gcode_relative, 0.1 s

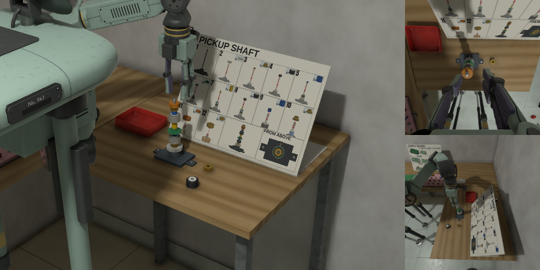R 600 -32 213, 0 -1 -100, 2 -100 1, 43. Base. Camera -683 -969 953, 73 49 -48, 56 -83 1

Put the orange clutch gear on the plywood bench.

G91 G1 X0.3 Y1.1 Z-12.5
